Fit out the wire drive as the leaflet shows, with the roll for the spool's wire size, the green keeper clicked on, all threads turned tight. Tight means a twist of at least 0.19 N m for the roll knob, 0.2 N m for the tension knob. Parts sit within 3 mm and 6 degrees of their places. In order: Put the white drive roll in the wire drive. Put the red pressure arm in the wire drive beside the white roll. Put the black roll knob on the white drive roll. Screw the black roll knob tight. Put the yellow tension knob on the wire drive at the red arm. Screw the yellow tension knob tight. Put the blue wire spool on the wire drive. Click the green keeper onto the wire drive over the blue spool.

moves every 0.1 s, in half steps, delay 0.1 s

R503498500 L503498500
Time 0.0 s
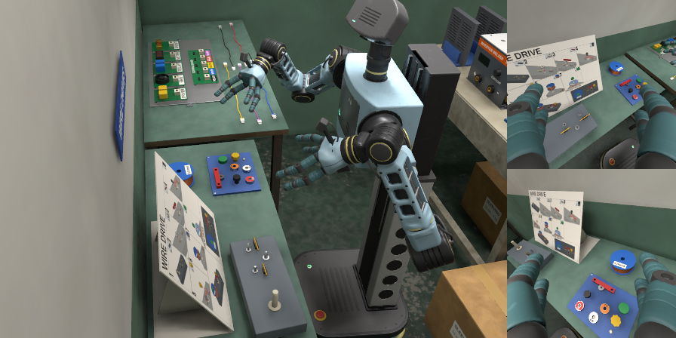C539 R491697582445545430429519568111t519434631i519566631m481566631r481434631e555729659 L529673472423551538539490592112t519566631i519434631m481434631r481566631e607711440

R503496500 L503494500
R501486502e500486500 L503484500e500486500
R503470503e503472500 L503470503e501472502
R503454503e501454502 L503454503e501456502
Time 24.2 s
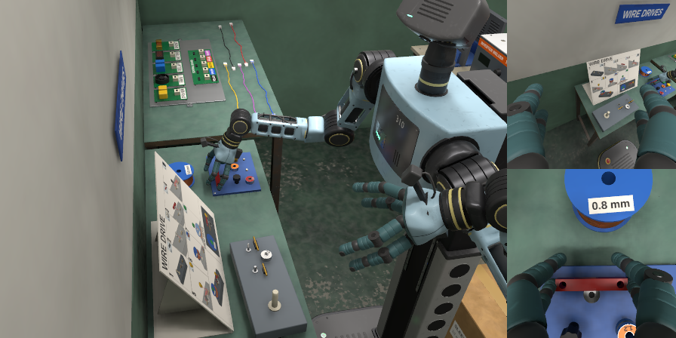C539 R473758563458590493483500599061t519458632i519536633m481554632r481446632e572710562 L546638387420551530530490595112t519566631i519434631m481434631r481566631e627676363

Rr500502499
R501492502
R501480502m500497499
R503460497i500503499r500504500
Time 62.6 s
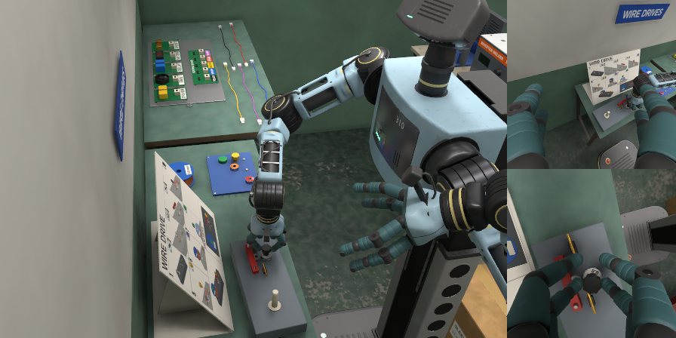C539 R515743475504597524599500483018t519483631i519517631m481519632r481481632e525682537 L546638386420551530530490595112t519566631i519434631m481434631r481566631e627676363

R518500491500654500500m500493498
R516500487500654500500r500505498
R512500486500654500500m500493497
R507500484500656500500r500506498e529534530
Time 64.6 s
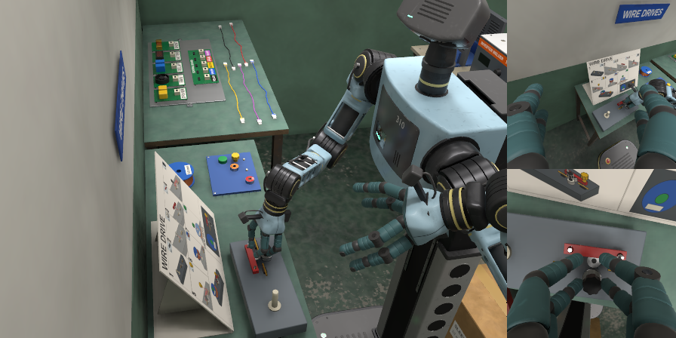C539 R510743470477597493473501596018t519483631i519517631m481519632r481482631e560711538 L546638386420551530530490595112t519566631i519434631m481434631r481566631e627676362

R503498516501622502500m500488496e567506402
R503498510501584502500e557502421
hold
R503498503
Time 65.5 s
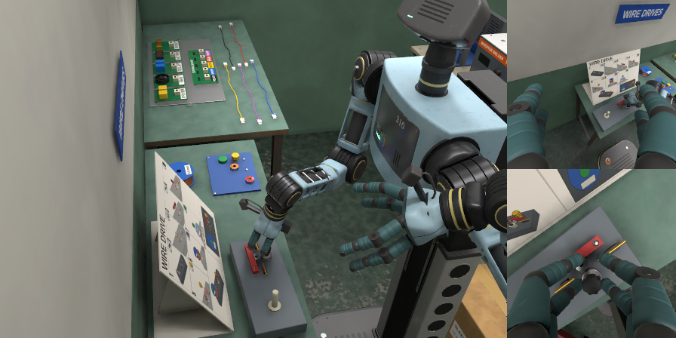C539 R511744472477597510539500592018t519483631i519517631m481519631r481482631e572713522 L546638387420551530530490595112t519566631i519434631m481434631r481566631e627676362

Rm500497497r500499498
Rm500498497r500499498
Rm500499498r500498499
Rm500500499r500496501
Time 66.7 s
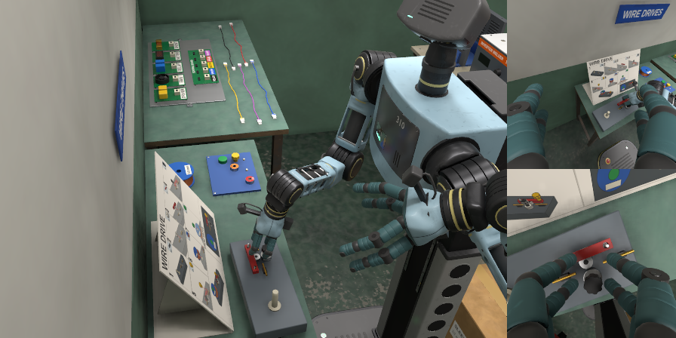C539 R510743471475597502506500600034t519475631i519526631m481525631r481475631e570713525 L546638386420551530530490595112t519566631i519434631m481434631r481566631e627676363

R509500485500352500500e448490575
R513500487499348498500
R515500490499348498500
R518498493499348498500
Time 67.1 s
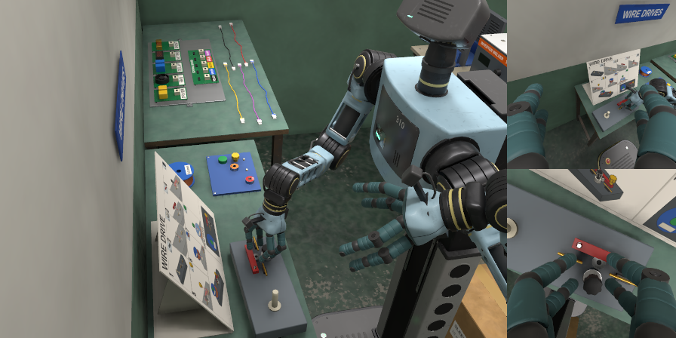C539 R511743468482597484432499573034t519475631i519526631m481525631r481474631e563712537 L546638387420551530530490595112t519566631i519434631m481434631r481566631e627676363

R517498496499348498500
R520498499499348498500
R518498503499348498500
R519500508499348498500
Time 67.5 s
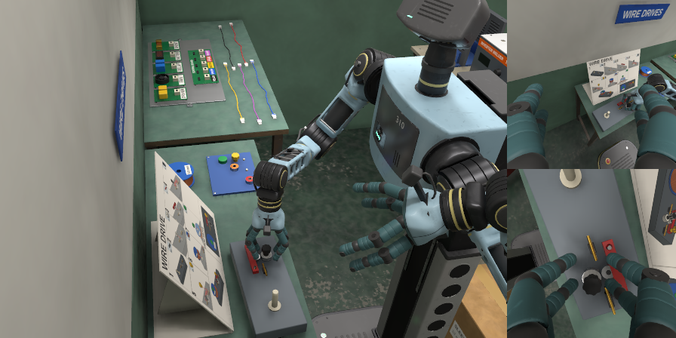C539 R515743466500597476400499498035t519475631i519526631m481525631r481474631e553708544 L546638386420551530530490595112t519566631i519434631m481434631r481566631e627676363

R517500512499346498500
R514498514499346498500
R512498518500348497500
R509498521502348499500
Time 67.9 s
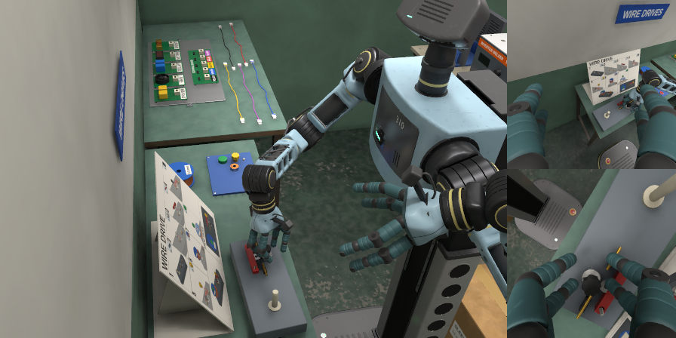C539 R518744468518597484435500424035t519475631i519526631m481525631r481474631e544702545 L546638386420551530530490595112t519566631i519434631m481434631r481566631e627676363

R506498521502348499500
R502498522502348499500
R499498521502348499500
R494498521502348499500
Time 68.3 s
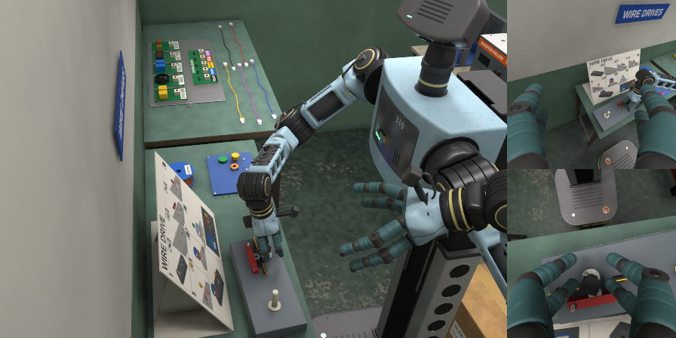C539 R519743471524597501503500400035t519475631i519526631m481525631r481474631e536695541 L546638386420551530530490595112t519566631i519434631m481434631r481566631e627676363

R489498519502348499500
R487498516502348499500
R484498513502348499500
R485498510502348499500
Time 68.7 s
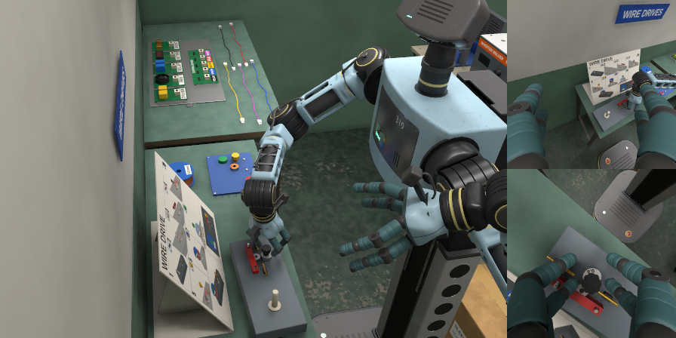C539 R517743474513597520583500444035t519475631i519526631m481525631r481474631e530688537 L546638386420551530530490595112t519566631i519434631m481434631r481566631e627676363

R484498505502350499500
R485500504502362499500
R487500500500382500500
R493500501500420500500
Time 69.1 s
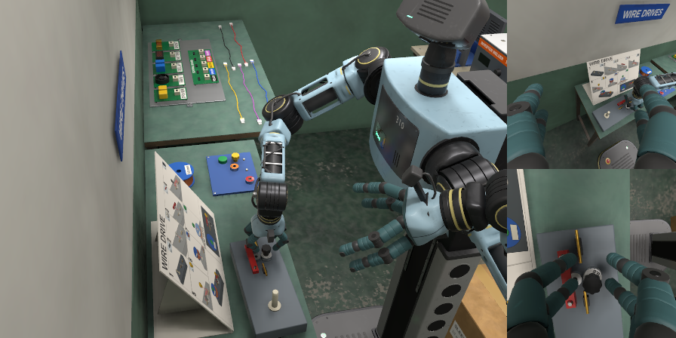C539 R513743475495597524598500521035t519475631i519526631m481525631r481474631e526683537 L546638386420551530530490595112t519566631i519434631m481434631r481566631e627676363

R496498501500456500500
hold
hold
hold
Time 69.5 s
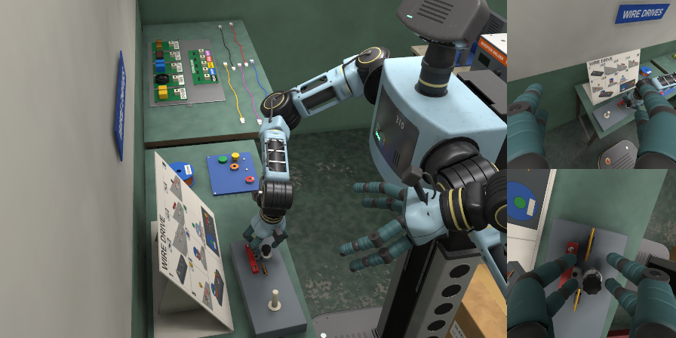C539 R512743474488597522589500546035t519475631i519526631m481525631r481474631e525680538 L546638386420551530530490595112t519566631i519434631m481434631r481566631e627676363

hold
Rt500505500i500494500m500495500r500505500
hold
Rt500505500i500494500m500495500r500505500
Rt500505500i500495500m500495500r500505500
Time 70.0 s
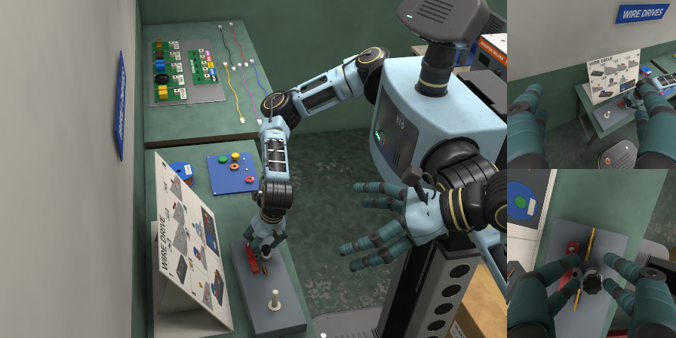C539 R512743474488597522589500546026t519479631i519521631m481522631r481478631e525680538 L546638386420551530530490595112t519566631i519434631m481434631r481566631e627676363

Rt500511496i500483493m500483494r500517494
Rt500524488i500463479m500463480r500537480
Rt500530481i500457466m500454465r500545465
Rt500491504i500512505m500499500r500500501
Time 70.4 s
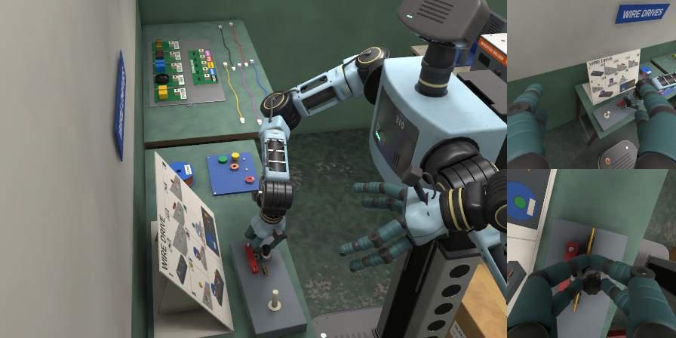C539 R512743475488597522589500546000t519492626i519503625m481518631r481483630e525680538 L546638386420551530530490595112t519566631i519434631m481434631r481566631e627676363

Ri500515507m500499501
Rt500490505i500515507
R503500503500504500500t500495502i500509503
R505500503500526500500
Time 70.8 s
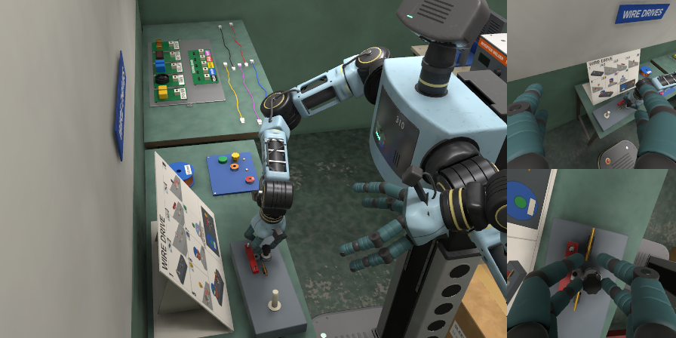C539 R512743474488597522589500546016t519483631i519515631m481520632r481481632e525680538 L546638386420551530530490595112t519566631i519434631m481434631r481566631e627676363

R508500504500556500500m500496499r500502499
R511500504500590500500r500503499
R515500503498616501500t500501500m500495499
R518500501498632501500m500495498r500503499
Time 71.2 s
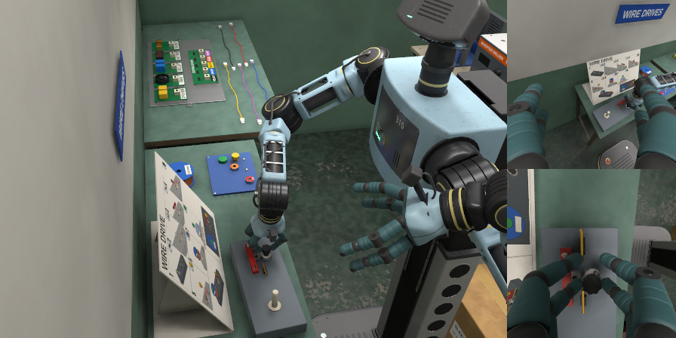C539 R514743475496597524599500515019t519482631i519517631m481520632r481481632e526682537 L546638386420551530530490595112t519566631i519434631m481434631r481566631e627676363

R519500498500640500500m500494498r500504499e522530498
R519500495500644500500m500494498e522530502
R517500492500646500500m500494498
R514500489500646500500m500493498r500505499
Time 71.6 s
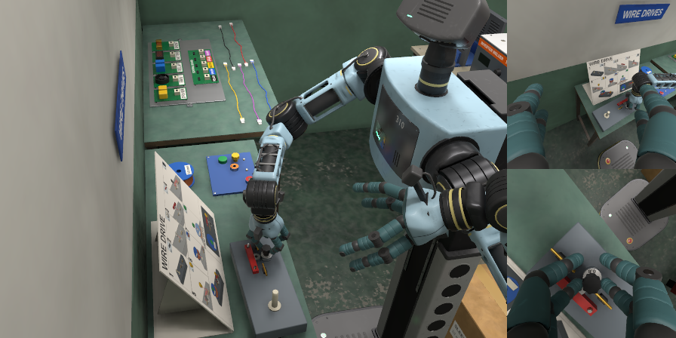C539 R517743474514597520582500442018t519483631i519517631m481519632r481481632e529687537 L546638386420551530530490595112t519566631i519434631m481434631r481566631e627676363

R510500487500644500500
R507500487500644500500m500493498r500506498
R504500486500644500500
R502500486499646498500m500493497r500507498
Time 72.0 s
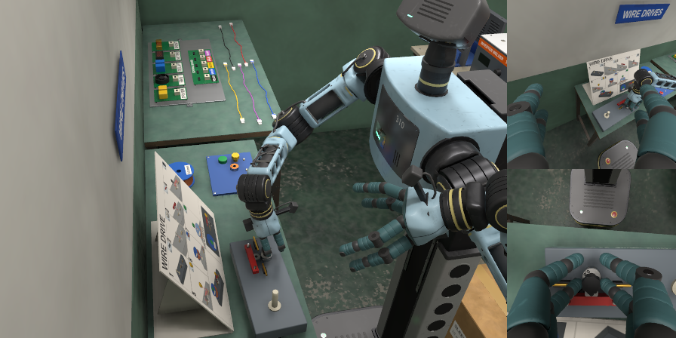C539 R519743471524597504516500401018t519483631i519517631m481518632r481481632e534693539 L546638386420551530530490595112t519566631i519434631m481434631r481566631e627676363

R497500484497646500500
R494500487498646501500
R493500488498644501500r500508498
R490500490498644501500m500492498
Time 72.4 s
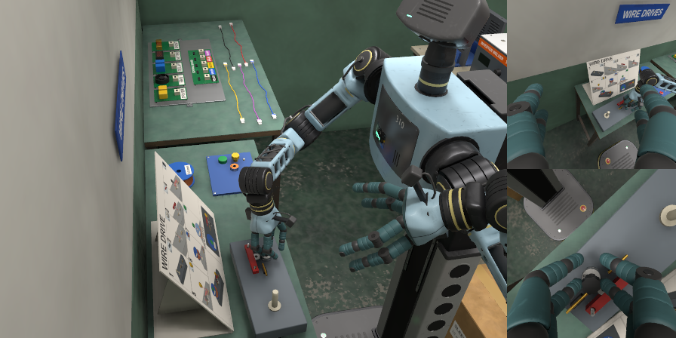C539 R518743468519597485440500420018t519483631i519517631m481518631r481481632e541699543 L546638386420551530530490595112t519566631i519434631m481434631r481566631e627676363

R487498493497644500500
R486498496497646500500r500508497
R483498498497646500500m500491497
R484498503498646501500r500509497e553532480
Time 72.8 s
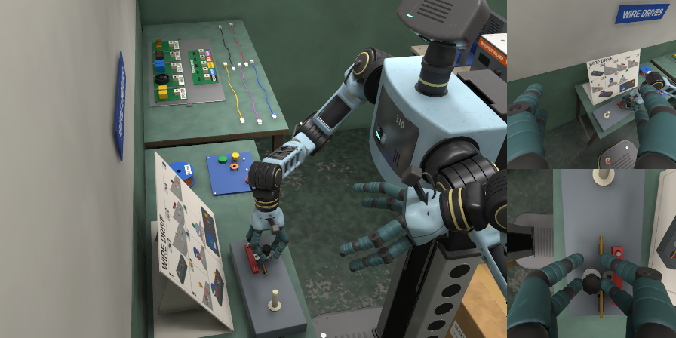C539 R515743467503597476401500487018t519483631i519518631m481519631r481482631e550705545 L546638386420551530530490595112t519566631i519434631m481434631r481566631e627676363

R484498505500644500500
R486498508500644500500m500490497
R489498512498646501500
R491498515500646503500
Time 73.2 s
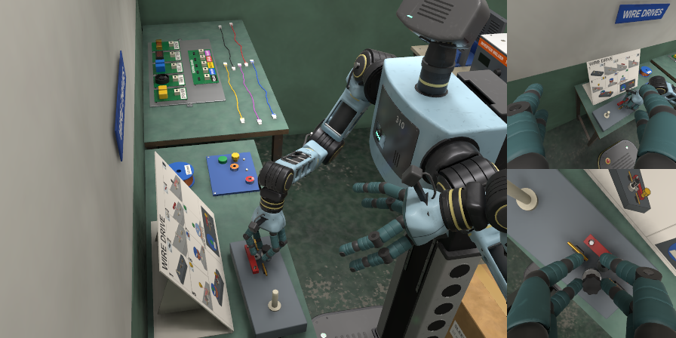C539 R512744467487597479416501554018t519483631i519518631m481519631r481482631e559710541 L546638386420551530530490595112t519566631i519434631m481434631r481566631e627676363

R493498516500646503500r500510497e549512433
R497498518501646502500m500489496e542506428
R499498518501642502500e538500423
R503498516501632502500e532496425
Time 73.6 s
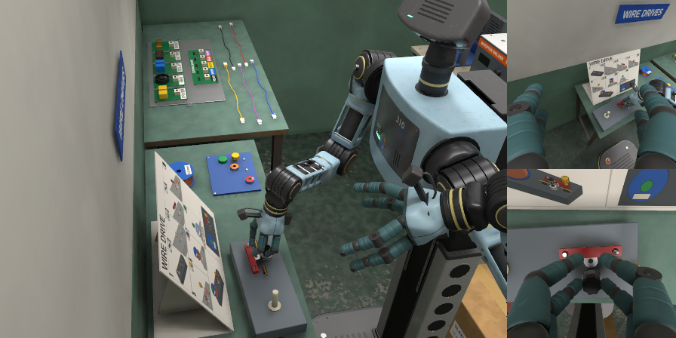C539 R510744470476597497491501600018t519483631i519518631m481519631r481482631e567713532 L546638386420551530530490595112t519566631i519434631m481434631r481566631e627676363

R506498513501614502500m500489496r500511497e511494447
R505498509501578502500m500488496e496494470
hold
hold
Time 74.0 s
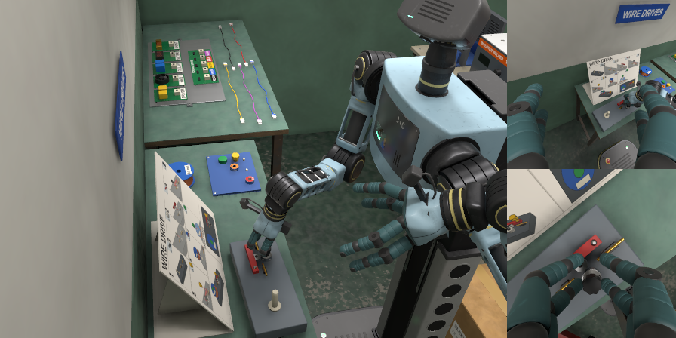C539 R511744473478597511547500588018t519483631i519518631m481519631r481482631e570713523 L546638386420551530530490595112t519566631i519434631m481434631r481566631e627676362

R501498502500506500500m500487496
hold
Rr500511496
Rt500494500i500505500m500492496r500505497
Rt500491500i500508500m500496497r500501497
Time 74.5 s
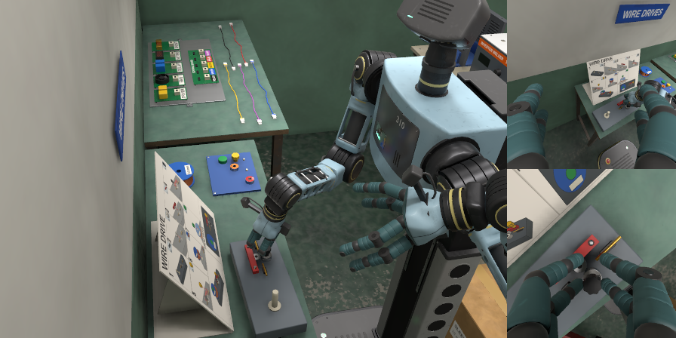C539 R511744473479597513551500586018t519483631i519518631m481519631r481482631e570712522 L546638386420551530530490595112t519566631i519434631m481434631r481566631e627676362

Rm500497497r500499498
Rm500498497r500498498
Rm500498498r500498499
Rm500499499r500496500
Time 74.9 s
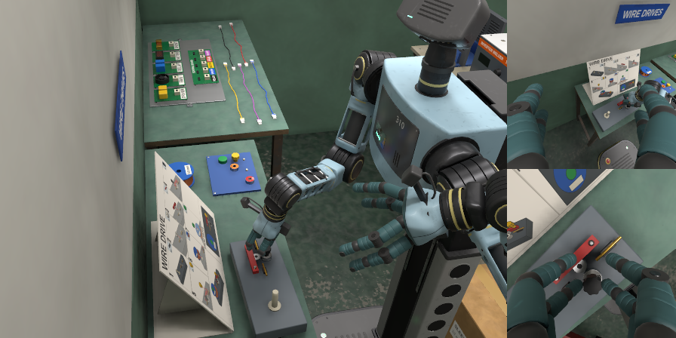C539 R511744473479597513551500586034t519474631i519525631m481520629r481480629e570712522 L546638386420551530530490595112t519566631i519434631m481434631r481566631e627676362

Rm500500499r500495502
Rm500501500r500495502
R501498502500496500500m500501500
R502498499500472500500m500502501e502502509
R499500496500442500500m500503501
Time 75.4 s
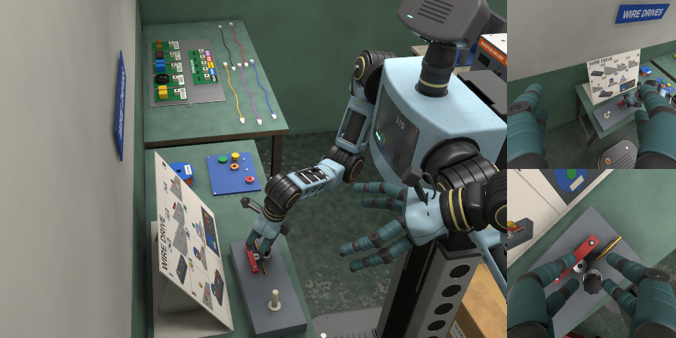C539 R511744473479597512550500586035t519474631i519525631m481522629r481475631e570712522 L546638386420551530530490595112t519566631i519434631m481434631r481566631e627676362

R501500492500406497500m500503501
R503500487499378496500m500503501
R506502488499360493500e457496568
R508502488501352492500e447490568
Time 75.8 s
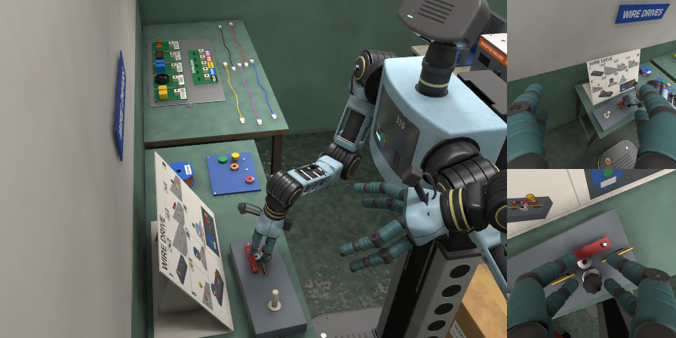C539 R510744471476597503510499600035t519474631i519525631m481524630r481475631e568713527 L546638386420551530530490595112t519566631i519434631m481434631r481566631e627676363

R512502490504348489500e441482560
R516502495507348489500e436476549
R517502499511348488500e433470538
R515502503512348490500
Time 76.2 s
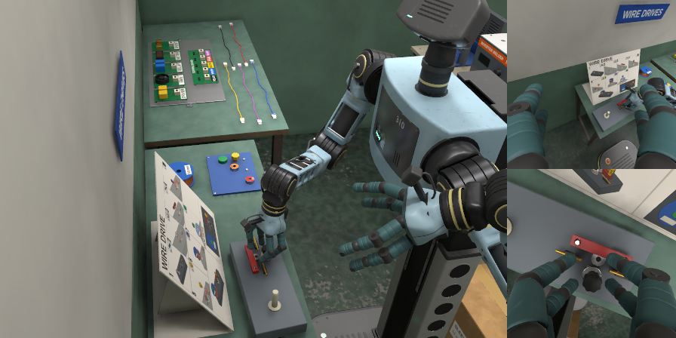C539 R512744469485598489434499575035t519474631i519525631m481525631r481475631e559711537 L546638387420551530530490595112t519566631i519434631m481434631r481566631e627676363

R512502508517348492500
R509502511519348495500
R506500513520348499500
R501500514519350505500
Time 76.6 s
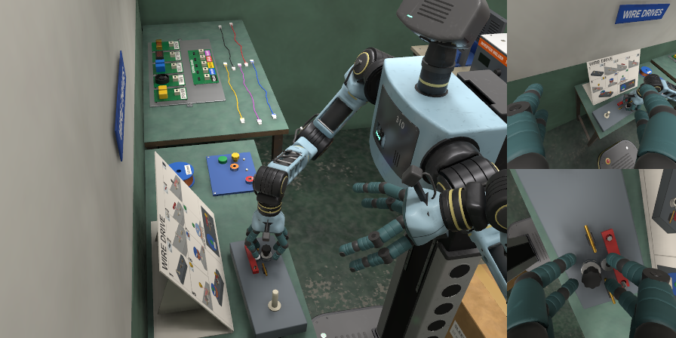C539 R515745469499600491400499500035t519474631i519525631m481525631r481475631e549705541 L546638386420551530530490595112t519566631i519434631m481434631r481566631e627676363

R498500514519350508500
R496498511517350512500
R492498506514348514500
R490498503508348517500
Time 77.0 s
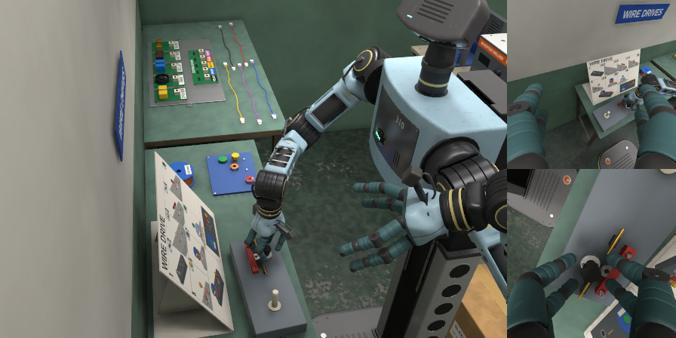C539 R514745471497600501433499426035t519474631i519525631m481526631r481475631e540699542 L546638386420551530530490595112t519566631i519434631m481434631r481566631e627676363

R492498499505348516500
R493496495501348517500
R497496493498348517500
R500496490494348515500
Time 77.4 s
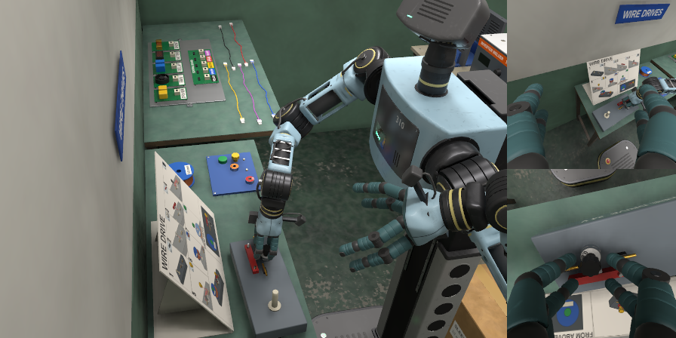C539 R512744470487599498511499401035t519474631i519525631m481526631r481475631e534692547 L546638386420551530530490595112t519566631i519434631m481434631r481566631e627676363

R504496489492348512500
R508496488492348509500
R512496490492350506500
R515496493493352503500
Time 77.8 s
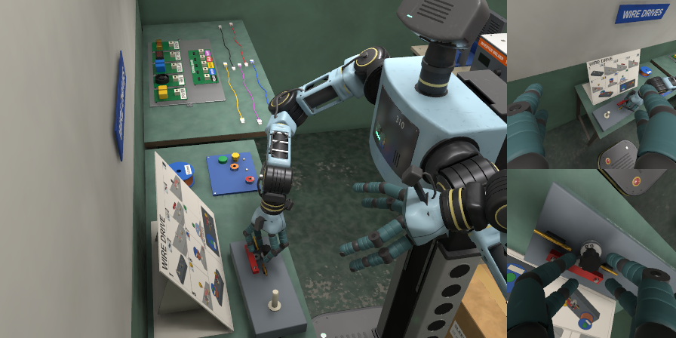C539 R513744468488598483581500442035t519474631i519525631m481526631r481475631e531686553 L546638386420551530530490595112t519566631i519434631m481434631r481566631e627676363

R516496497493362501500
R513496500494380499500
R510498502497418500500
R507498502
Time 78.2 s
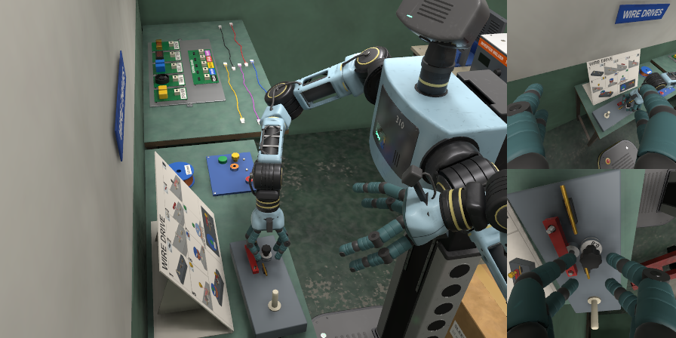C539 R515744467504597476599500515035t519474631i519525631m481526631r481475631e528681554 L546638386420551530530490595112t519566631i519434631m481434631r481566631e627676363

hold
hold
hold
hold
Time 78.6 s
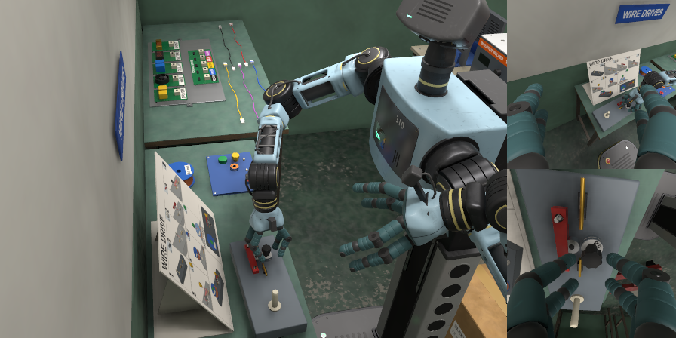C539 R516743467508597477594500533035t519474631i519525631m481526631r481475631e527680554 L546638386420551530530490595112t519566631i519434631m481434631r481566631e627676363

Rt500506500i500494500m500495500r500506500
Rt500505499i500493499m500494499r500507499
Rt500519493i500472489m500472489r500528489
Rt500505500i500495500m500496500r500505500
Rt500497501i500503501m500499502r500501502
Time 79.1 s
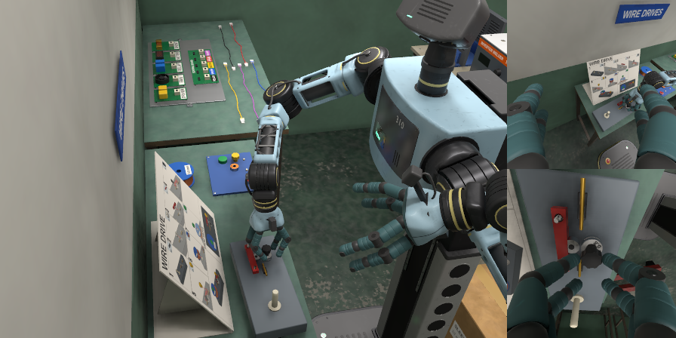C539 R516744467508597477594500533020t519481630i519518630m481517629r481484629e527680554 L546638386420551530530490595112t519566631i519434631m481434631r481566631e627676363

Rt500509497i500483494m500493498r500507498
Rt500527486i500459474m500467478r500533477
Rt500538473i500448451m500454454r500546453
Rt500538472i500449449m500461458r500539457
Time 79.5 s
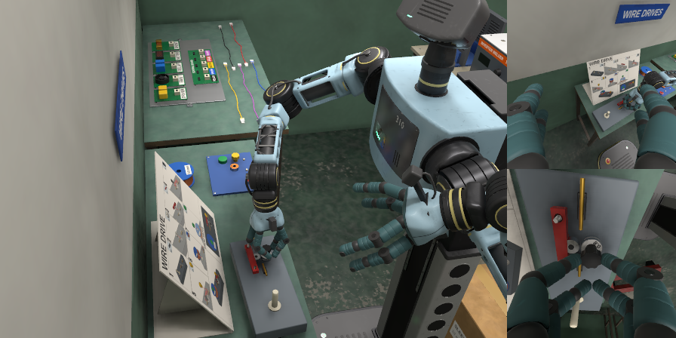C539 R516744467508597477594500533018t519482630i519517630m481506626r481495626e527680554 L546638386420551530530490595112t519566631i519434631m481434631r481566631e627676363

Rt500539473i500448448m500460458r500539458
R501498502498504501500
R498498501498526501500
R496498501498554501500
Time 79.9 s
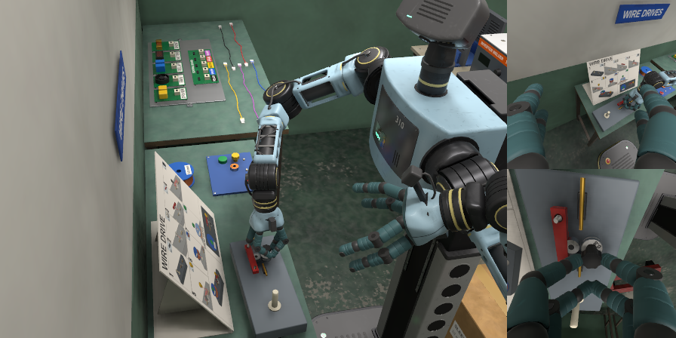C539 R516744467508597477594500533017t519484629i519517630m481505626r481496626e527680554 L546638386420551530530490595112t519566631i519434631m481434631r481566631e627676363

R491498502500590500500
R487498503500618500500
R485498507498634501500
R486498508500642503500
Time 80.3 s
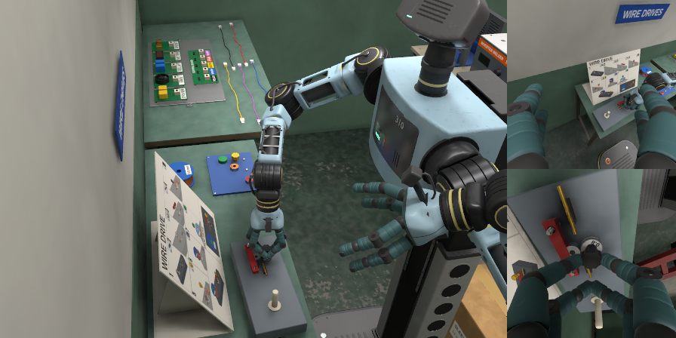C539 R514744466499597476600499493017t519483629i519517630m481505626r481496626e529683555 L546638386420551530530490595112t519566631i519434631m481434631r481566631e627676363

R487498513500644503500
R491498515498646501500
R493498516498646501500
R497498518500646503500
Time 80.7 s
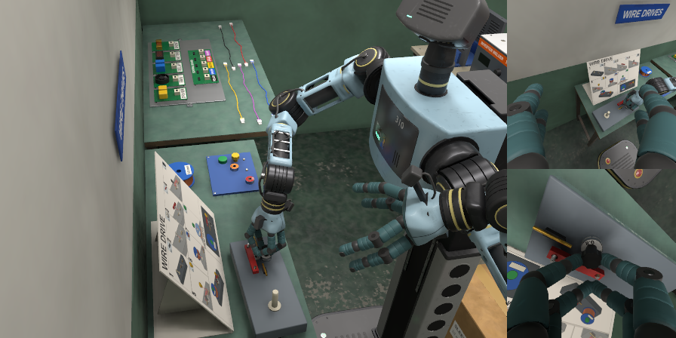C539 R511744468482597484566500425017t519484629i519517630m481505626r481496626e532688553 L546638386420551530530490595112t519566631i519434631m481434631r481566631e627676363

R499498518501646502500
R502498519501646502500
R507498518500646500500
R511498517501646502500
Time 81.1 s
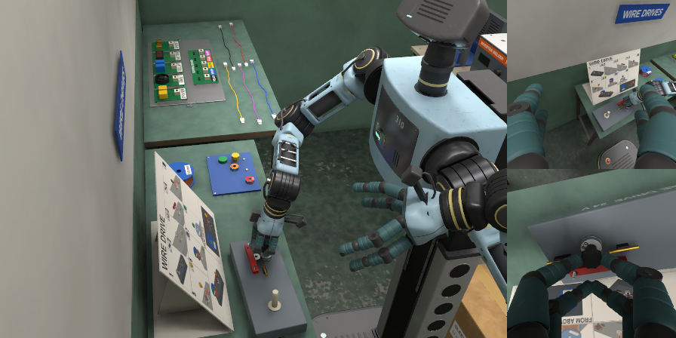C539 R510744471476597502492500400017t519483629i519517630m481505626r481496626e537695546 L546638387420551530530490595112t519566631i519434631m481434631r481566631e627676363

R513498516501646502500
R516498513501646502500
R518498509500646500500e520514451
R519498505500644500500e495494468
